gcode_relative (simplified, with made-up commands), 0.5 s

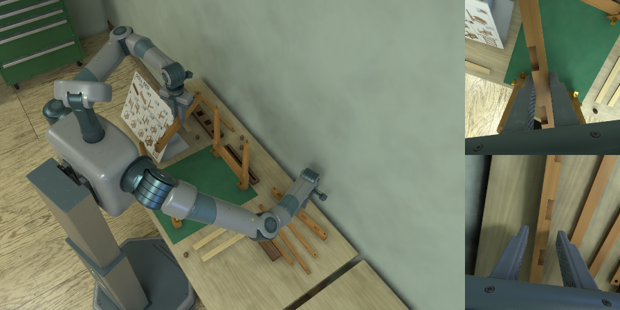R 628 -522 825, 0 0 -100, -99 15 0, 42. L 443 35 1200, 0 1 -100, 22 -97 -1, 20. Base. Camera -289 -832 2448, 47 37 -80, 64 -77 2

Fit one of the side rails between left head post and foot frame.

T1 G91 G1 X0.5 Y-0.4 Z-0.1
T2 G91 G1 X-3.1 Y-73.5 Z-90.4 A0.2 B0.0 C-14.1 S0.8
